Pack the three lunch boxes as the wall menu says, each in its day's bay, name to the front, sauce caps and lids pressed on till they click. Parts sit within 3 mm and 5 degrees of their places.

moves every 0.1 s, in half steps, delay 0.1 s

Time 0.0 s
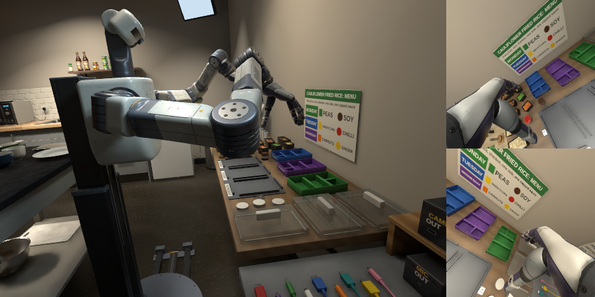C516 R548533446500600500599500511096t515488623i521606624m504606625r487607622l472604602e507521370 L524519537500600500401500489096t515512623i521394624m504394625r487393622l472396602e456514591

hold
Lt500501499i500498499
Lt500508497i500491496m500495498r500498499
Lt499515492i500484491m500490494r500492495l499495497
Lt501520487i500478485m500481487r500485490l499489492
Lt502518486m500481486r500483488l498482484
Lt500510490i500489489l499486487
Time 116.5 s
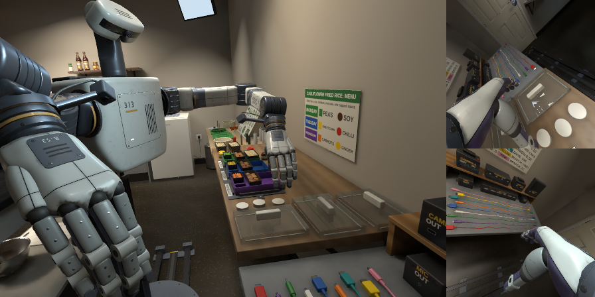C516 R466540305501600500583500445096t515488623i521606624m504606625r487607622l472604602e363505310 L534567415500600498504502600096t515521618i521385619m503384620r487384616l472387596e526511517

L485500613e444500605
L484500615500496500500e435500601
L485500613501496503500
L485500613502496501500
L485500613502496501500
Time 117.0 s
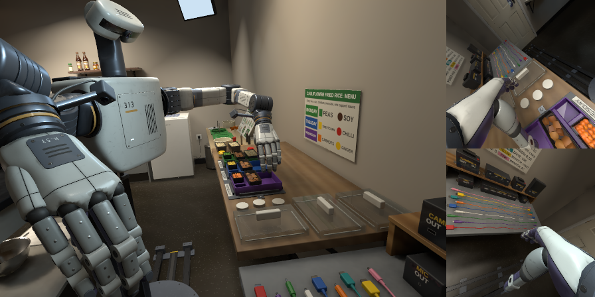C516 R466540305501600500583500445096t515488623i521606624m504606625r487607622l472604602e363505310 L530567445500600498500502600096t515521618i521385619m503384620r487384616l472387596e510511545

L484500615500496500500
L484500615500496500500
L484500615502496501500
L485500613502496501500
L486500612502496501500
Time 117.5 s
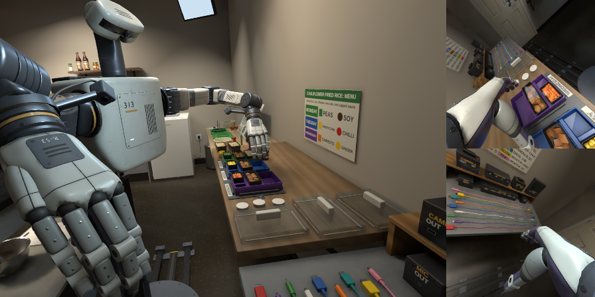C516 R466540305501600500583500445096t515488623i521606624m504606625r487607622l472604602e363505310 L526567479500600498496502600096t515521618i521385619m503384620r487384616l472387596e479511568

Re500498500 L484502611502496501500e402504532
L485502613502496501500
L484500615500494500500
L485500613
L485500613502496501500e429508504
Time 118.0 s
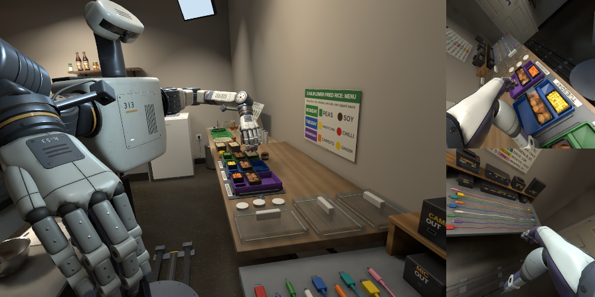C516 R466540305501600500583500445096t515488623i521606624m504606625r487607622l472604602e363505310 L522567509501600498492502600096t515521618i521385619m503384620r487384616l472387596e454511574

L485500613502496501500
L486500615502496501500
L485502613502496501500
L485502613502496501500
L485500613500494500500
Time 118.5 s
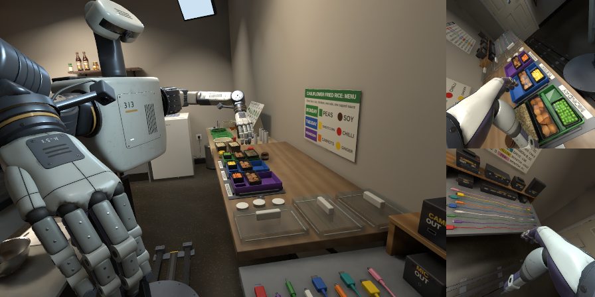C516 R466540305501600500583500445096t515488623i521606624m504606625r487607622l472604602e363504310 L518567539500600498488502599096t515521618i521385619m503384620r487384616l472387596e440513575

L486500615
L485500613502496501500
L485500613502496501500e500504500
L485502613502496501500e507508500
L486508612
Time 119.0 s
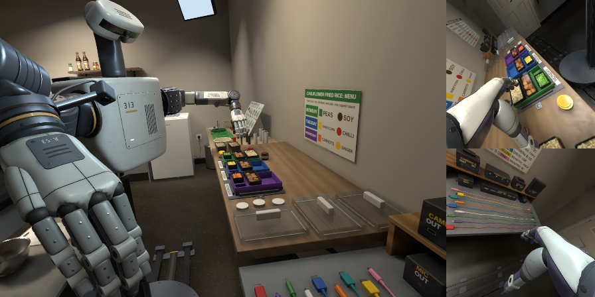C516 R466540305500600500583500445096t515488623i521606624m504606625r487607622l472604602e363505310 L515567570501600497484503599096t515521618i521385619m503384620r487384616l472387596e437514574

L487518610502498501500
L488536601
L491550584
L494552554
L499546526
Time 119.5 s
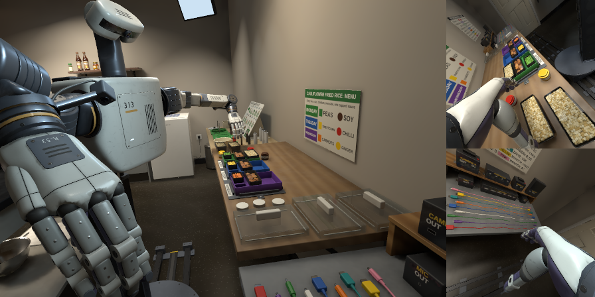C516 R466540305500600500583500445096t515488623i521606624m504606625r487607622l472604602e363504310 L512575593500600497483503599096t515521618i521385619m503384620r487384616l472387596e445515575

L500528507
hold
hold
hold
L503512499500498500500
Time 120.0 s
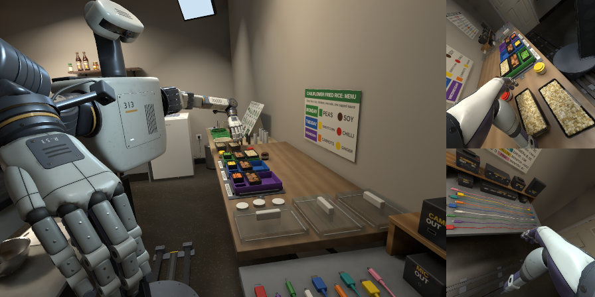C516 R466540305500600500583500445096t515488623i521606624m504606625r487607622l472604602e363504310 L512580594500600498483502599096t515521618i521385619m503384620r487384616l472387596e448516575

L504526498500496500500
L502532497
L501530498
L501522498
L501512498
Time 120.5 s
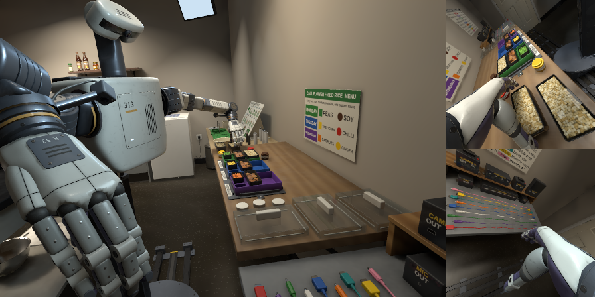C516 R466540305500600500583500445096t515488623i521606624m504606625r487607622l472604602e363505310 L512587594500600498482502598096t515521618i521385619m503384620r487384616l472387596e449518575

L500506500
hold
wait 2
Lt499498502i500504502m500505502
Lt500492504i501505502m500505501
Lt501493503i501505502m500505501
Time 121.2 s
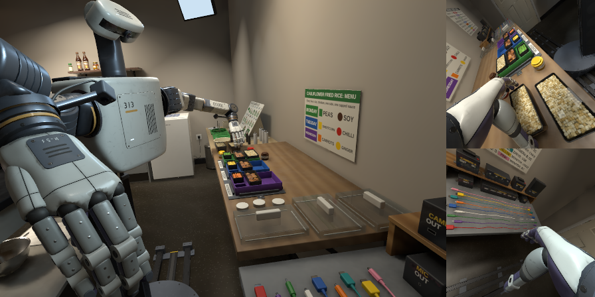C516 R466540305500600500583500445096t515488623i521606624m504606625r487607622l472604602e363505310 L512588594500600498482502598096t514521619i521387620m504387621r487384616l472387596e449518574

Lt501494503i501505502m500506501
Lt500494502i500505502m500505501
Li501505502m500505501
Lm500506501
Lt500494502
Li500504501
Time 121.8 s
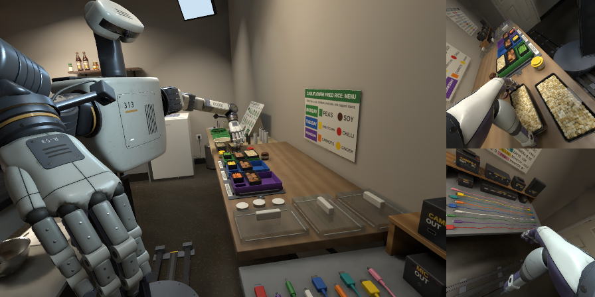C516 R466540305500600500583500445096t515488623i521606624m504606625r487607622l472604602e363505310 L512588594500600498482502598096t515516621i523391621m504392622r487384616l472387596e449518574

hold
L500500500503500499500
hold
L499500502500500500500
hold
hold
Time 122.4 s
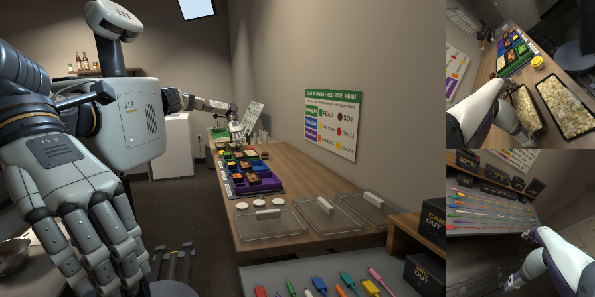C516 R466540305500600500583500445096t515488623i521606624m504606625r487607622l472604602e363505310 L512588594500600498482502598096t515517621i523391621m504392622r487384616l472387596e449518574

L501488498
L502472497
L503450485
L508436467
L515438440
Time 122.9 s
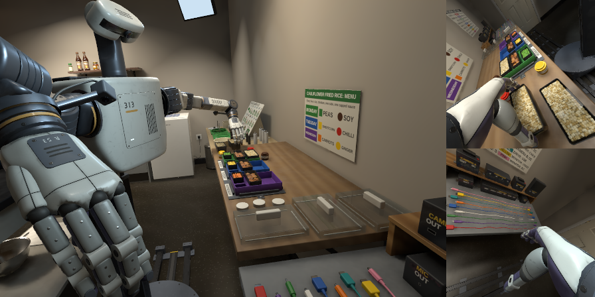C516 R466540305500600500583500445096t515488623i521606624m504606625r487607622l472604602e363505310 L513579591500600499482501598096t515517621i523392621m504392622r487384616l472387596e445516575

L522450415500502500500
L527468402
L530482397500502500500
L530492394
L528498393497502501500
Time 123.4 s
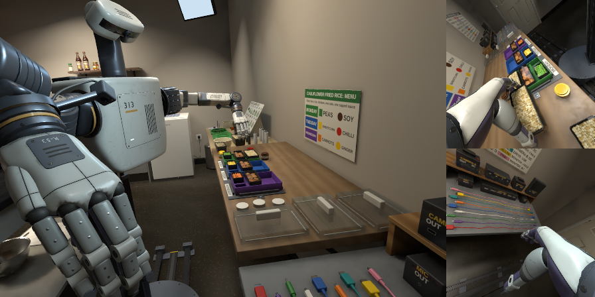C516 R466540305500600500583500445096t515488623i521606624m504606625r487607622l472604602e363505310 L519571568500600500483500599096t515517621i523392621m504392622r487384616l472387596e441514575

L528500396497502501500
L530500394
L530500394500502500500
L528500393500504500500
L529500391
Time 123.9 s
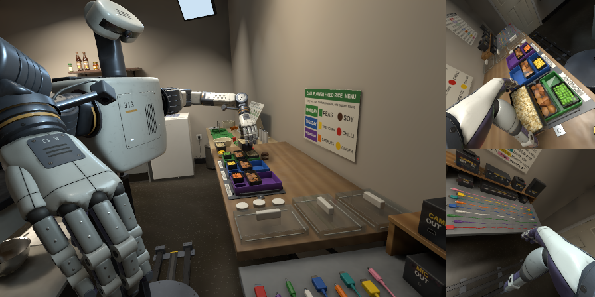C516 R466540305500600500583500445096t515488623i521606624m504606625r487607622l472604602e363505310 L526571540499600500485500599096t515517621i523392621m504392622r487384616l472387596e446513575

L530500394498502499500e548504497
L528500396
L528502396498502499500
L526510399
L525516408
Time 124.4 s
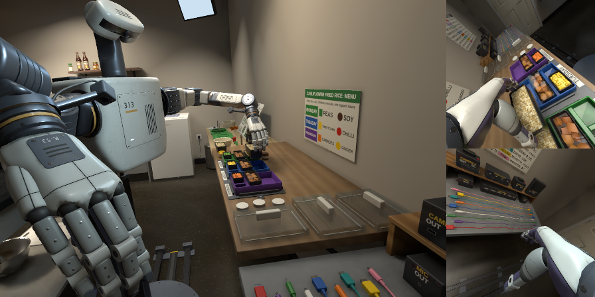C516 R466540305500600500583500445096t515488623i521606624m504606625r487607622l472604602e363505310 L533572512499600499487501599096t515517621i523392621m504392622r487384616l472387596e460512574

L517520434
L510522461
L504514483
hold
L499500502
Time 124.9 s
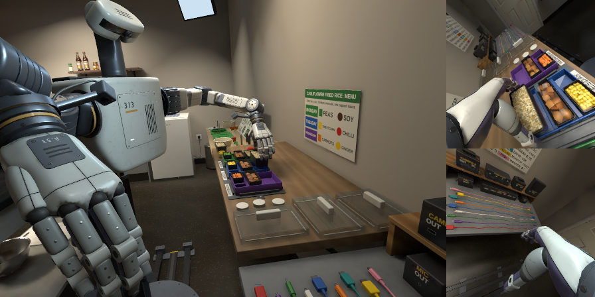C516 R466540305500600500583500445096t515488623i521606624m504606625r487607622l472604602e363505310 L536576499500600499487501599096t515517621i523392621m504392622r487384616l472387596e472512570

hold
L500502500
L500514500501502498500
L498528499
L498536499501502498500
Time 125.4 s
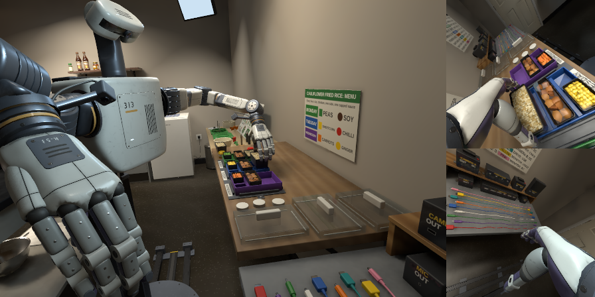C516 R466540305500600500583500445096t515488623i521606624m504606625r487607622l472604602e363505310 L536579499500600499488501599096t515517621i523392621m504392622r487384616l472387596e472512570

L500534500
L500526500
L500516500
hold
L498502499
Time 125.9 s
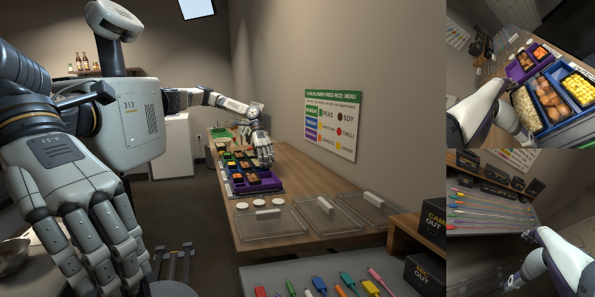C516 R466540305500600500583500445096t515488623i521606624m504606625r487607622l472604602e363505310 L536586499501600500488500599096t515517621i523392621m504392622r487384616l472387596e474512570

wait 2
Lt500495502i500502501m500503501
L499500502t500498500i500501500m500501500
L499498502t500501499i500499499m500499499r500499499l500499499
L500496500t500502498i500498498m500498498
L501486498t500502499i500498499r500501500
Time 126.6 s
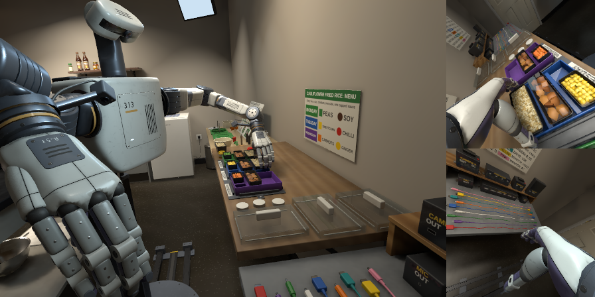C516 R466540305500600500583500445096t515488623i521606624m504606625r487607622l472604602e363505310 L536585499501600500488501599096t515517620i523391621m504392622r487384616l472387596e474512570

L499474504r500501501
L490464525t500503499i500500501m500498501l500500501
L476464549i499499500m500497500
L464474577i499497500m500496500l500501501e423504517
L456486596i499497499e410508513
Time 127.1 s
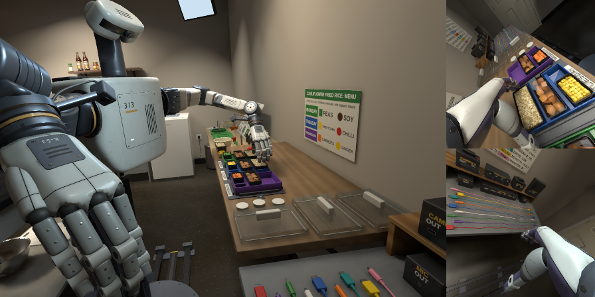C516 R466540305500600500583500445096t515488623i521606624m504606625r487607622l472604602e363505310 L534579504501600500488500599096t515521619i522389620m504388621r487384616l472386595e468511572

L452494605499498502500t500500499i499498499m500497500
L452498605
L453500604499498502500
L453498604i500499500
L452500605502498501500
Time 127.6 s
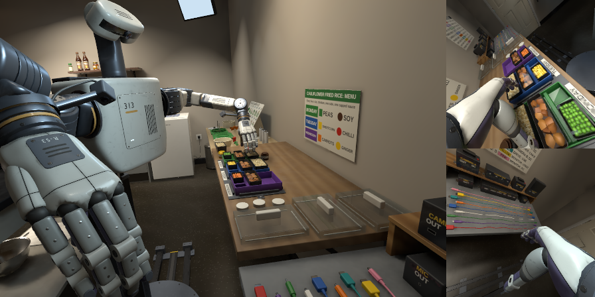C516 R466540305501600500583500445096t515488623i521606624m504606625r487607622l472604602e363505310 L522577531501600499487502599096t515521618i521386619m504385620r487384616l472387596e445512575

L452500605502496501500e441504493
L452500605e456508494
L453500604
L452500601501498503500
L453500604
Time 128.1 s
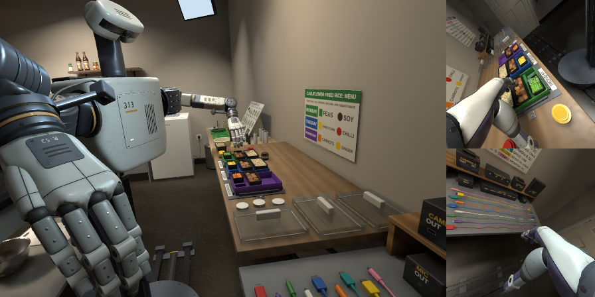C516 R466540305501600500583500445096t515488623i521606624m504606625r487607622l472604602e363505310 L508576561501600498485502599096t515521618i521385619m504385620r487384616l472387596e429513573

L452502605500498500500
L452504605500498500500
L455506600502498501500
L459508591
L468514570
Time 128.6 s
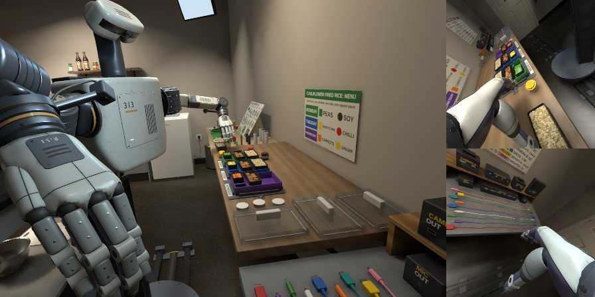C516 R466540305501600500583500445096t515488623i521606624m504606625r487607622l472604602e363505310 L497577586501600498483502599096t515521618i521385619m504385620r487384616l472387596e428513573

L481518545
L492512522
hold
hold
L500500500
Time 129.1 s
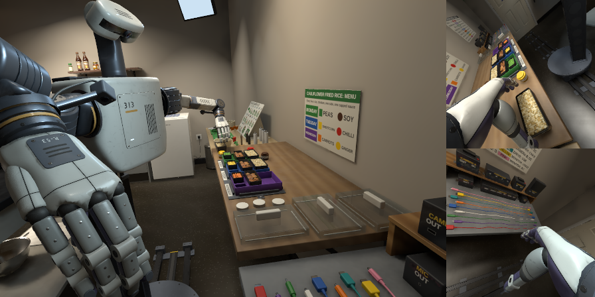C516 R466540305500600500583500445096t515488623i521606624m504606625r487607622l472604602e363505310 L492580597500600498483502599096t515521618i521385619m504385620r487384616l472387596e431515574

L500504500
L500514500
L500524500
L498530499500498500500
L498530499
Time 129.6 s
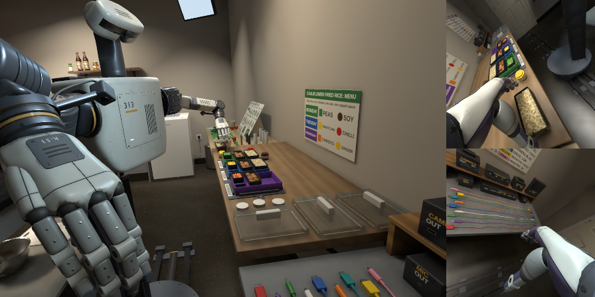C516 R466540305500600500583500445096t515488623i521606624m504606625r487607622l472604602e363505310 L492582597500600499483501599096t515521618i521385619m504385620r487384616l472387596e432515574

L498524499
L501514498
L500506500
hold
L500500500
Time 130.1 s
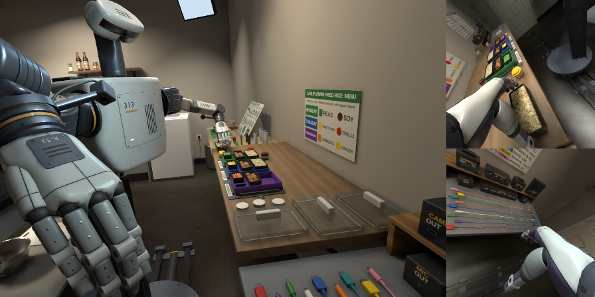C516 R466540305500600500583500445096t515488623i521606624m504606625r487607622l472604602e363505310 L492588597500600499482501598096t515521618i521385619m504385620r487384616l472387596e432518574

hold
Lt501499501i500502501m500502502
Lt502495503i501505502m500505501
Lt502491504i501505502m500506501
Lt499496502i501505502m500506501
Lt499494502i500505502m500506501
Lt497493503i501505502m500506501
Lt497490504
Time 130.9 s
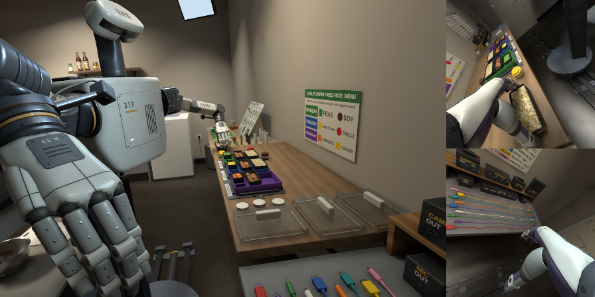C516 R466540305500600500583500445096t515488623i521606624m504606625r487607622l472604602e363505310 L492588597500600499482501598096t516516620i522390621m504391622r487384616l472387596e432518574

Li501504501m500506501
hold
Lt499488503i500504501
hold
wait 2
L501488498
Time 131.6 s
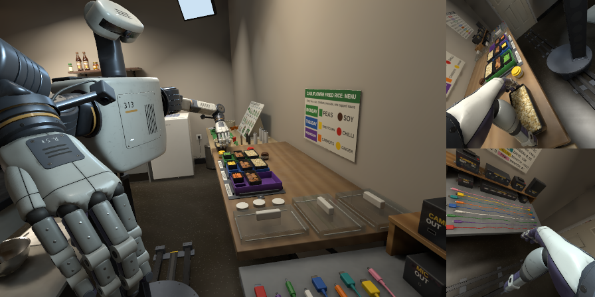C516 R466540305500600500583500445096t515488623i521606624m504606625r487607622l472604602e363505310 L492588597500600499482501598096t515515621i523391621m504392622r487384616l472387596e432518574

L502470497
L507448483
L512434465
L522438437
L531452417500502500500
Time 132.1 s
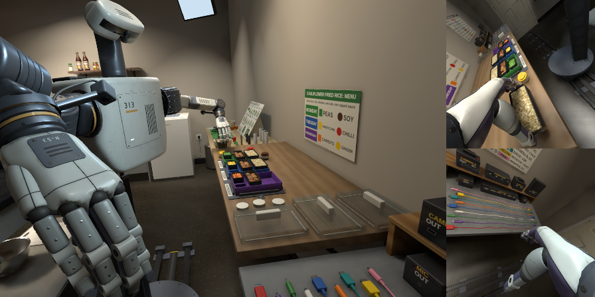C516 R466540305500600500583500445096t515488623i521606624m504606625r487607622l472604602e363505310 L493578593500600499482501598096t514515621i523391621m504392622r487384616l472387596e429514573

L537470404
L538486402
L539494398
L538498400
L539500398497502501500
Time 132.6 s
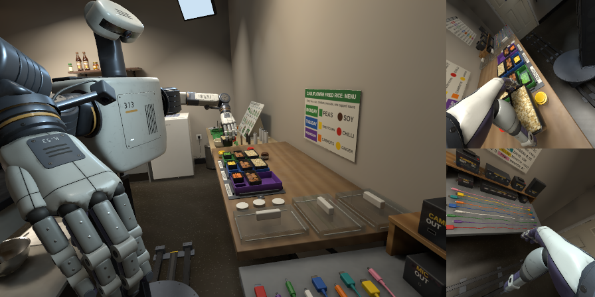C516 R466540305500600500583500445096t515488623i521606624m504606625r487607622l472604602e363505310 L502571569500600499483501599096t514515621i523391621m504392622r487384616l472387596e425511573

L539500398
L539500398500502500500
L539500398
L538500400
L538500400498502499500
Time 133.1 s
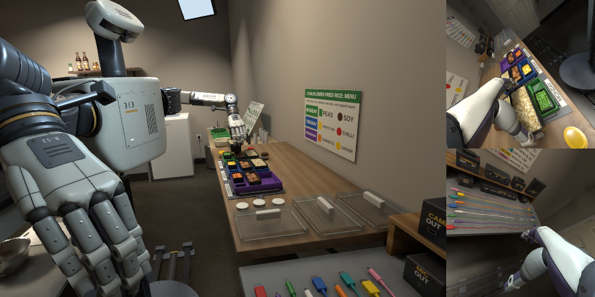C516 R466540305500600500583500445096t515488623i521606624m504606625r487607622l472604602e363505310 L512571542499600500485500599096t514515621i523391621m504392622r487384616l472387596e433510574

L539498398
L539498398
L538500400
L538500400498502499500
L538498400
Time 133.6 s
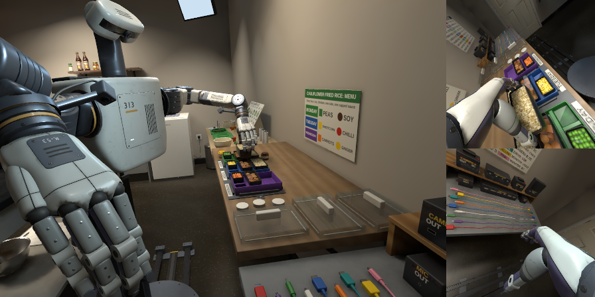C516 R466540305500600500583500445096t515488623i521606624m504606625r487607622l472604602e363505310 L521571514499600499486501599096t514515621i523391621m504392622r487384616l472387596e450509575

L539498398
L539500398
L538500400500502500500
L538500400
L538502400
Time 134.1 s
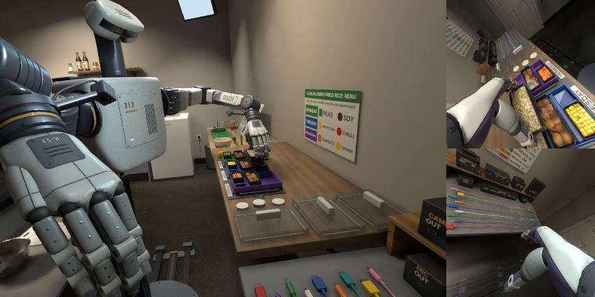C516 R466540305500600500583500445096t515488623i521606624m504606625r487607622l472604602e363505310 L532571485499600499487500599096t514515621i523391621m504392622r487384616l472387596e480511567

L537508404
L533514413
L524520437e561502462
L513522463e535498473
L506514485e512504489
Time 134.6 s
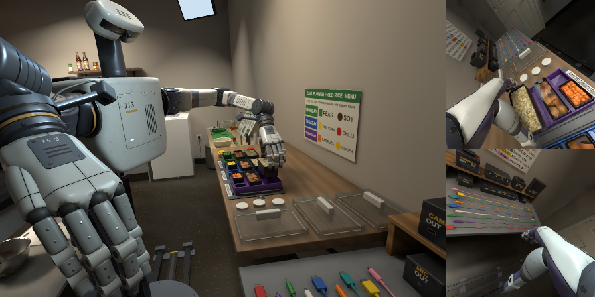C516 R466540305500600500583500445096t515488623i521606624m504606625r487607622l472604602e363505310 L540575464498600499488500599096t514515621i523391621m504391622r487384616l472387596e497513557

Le504502498
hold
hold
L497514501499500497500
L497528501
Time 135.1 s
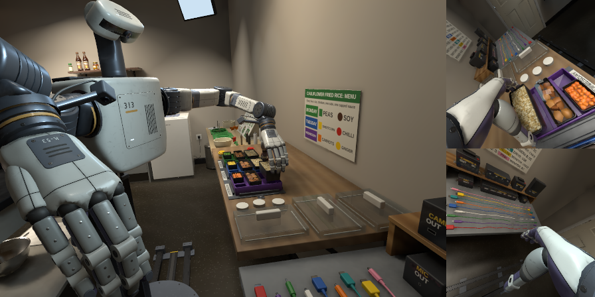C516 R466540305500600500583500445096t515488623i521606624m504606625r487607622l472604602e363505310 L540577462499600499487501599096t514515621i523391621m504391622r487384616l472387596e499514556

L497536501499500497500
L500534500
L500526500
L500516500
L497508501
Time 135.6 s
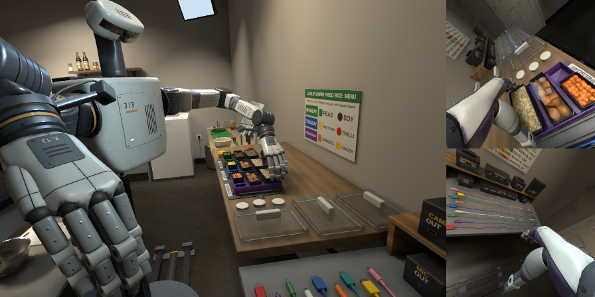C516 R466540305500600500583500445096t515488623i521606624m504606625r487607622l472604602e363505310 L540585462501600499487501599096t514515621i523391621m504392622r487384616l472387596e500515555

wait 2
L500500500
Lt500492502i500503501m500505501
Lt500497501i500501500m500502500
L500498500t500501499i500499499m500499499r500499499l500499499
Lt500503498i500497498m500497498r500498499l500498498
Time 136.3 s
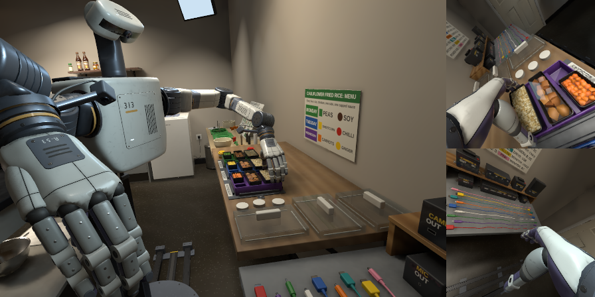C516 R466540305500600500583500445096t515488623i521606624m504606625r487607622l472604602e363505310 L540586462501600499487501599096t514516621i523390621m504391622r487384616l472387596e500516555

L500496500t500502499r500499500l500499500
L500486500r500501501
L500472500500498500500t500502499i500500501m500499500l500501501
L497452498500492500500t501502498i499499500m500498500r500501500
L494434491500486500500t501502499i499498500m500497500
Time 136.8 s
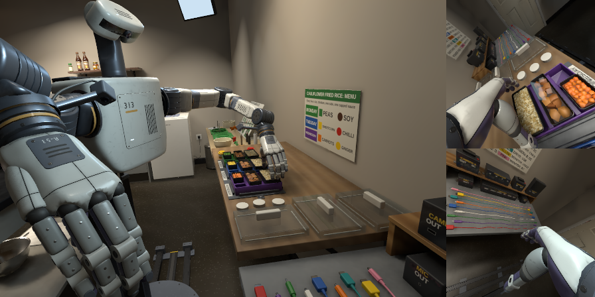C516 R466540305500600500583500445096t515488623i521606624m504606625r487607622l472604602e363505310 L540581462501600499486501599096t514519619i523388620m504388620r487384617l472387595e499515555

L477428470500472500500t501502499i499498499
L462432447500458500500m500498500
L450454429500454500500
L447478425500460500500
L456494438500474500500
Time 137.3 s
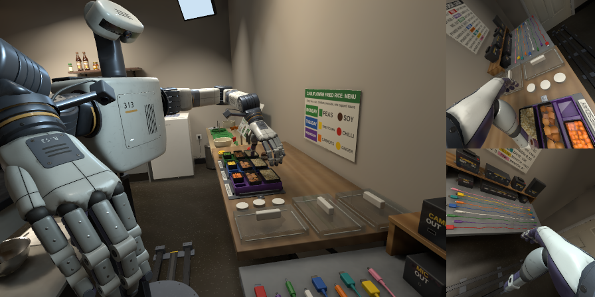C516 R466540305500600500583500445096t515488623i521606624m504606625r487607622l472604602e363505310 L529566448502600499454501589096t515521618i522386619m504385620r487384616l472387596e504512552

L469502457499488502500
L485502480499496502500e518496481
L495500494
L500500500
hold
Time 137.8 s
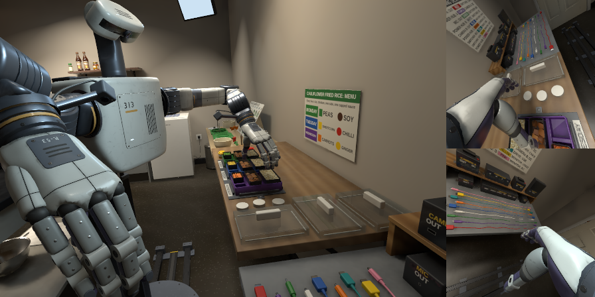C516 R466540305500600500583500445096t515488623i521606624m504606625r487607622l472604602e363505310 L525566442502600499449502586096t515521618i522386619m504385620r487384616l472387596e508512547

hold
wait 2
Lt500498502i500502502m501501501r500509503l500502502
Lt500495503i501505503m502504502r500535501l501519510
Lt500491505i502508505m502507504r502570475l505558504
Lm502508504r502564456l507571476
